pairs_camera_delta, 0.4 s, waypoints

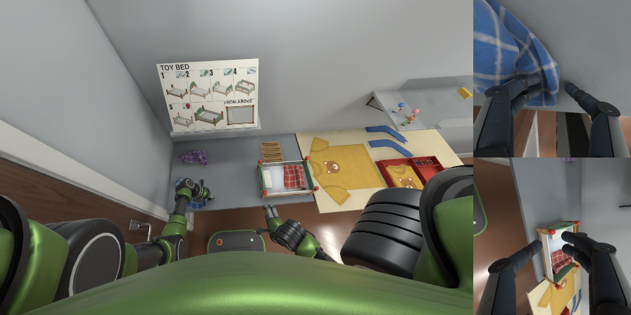R 140 253 777, -16 -28 95, -4 -96 -29, 30, tips 0 -24 146, 12 23 146, -12 23 147. L -196 257 1049, -5 48 88, 100 0 6, 37, tips 0 29 145, 12 -26 146, -12 -25 146. Base. Camera 1064, 0 -47 -88

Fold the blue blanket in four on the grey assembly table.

R: position x=+0 y=+0 z=+0 grip=+1 thumb thumb_x=+0 thumb_y=-1 thumb_z=+0 index index_x=+0 index_y=+0 index_z=+0 middle middle_x=+0 middle_y=+0 middle_z=+0 | L: position x=-4 y=+1 z=+1 rotation rx=+0.0 ry=-0.7 rz=+0.4 grip=-11 thumb thumb_x=+0 thumb_y=-6 thumb_z=+0 index index_x=+0 index_y=+6 index_z=+0 middle middle_x=+0 middle_y=+6 middle_z=+0 | base forward=+0 left=+0 turn_left=+0.0
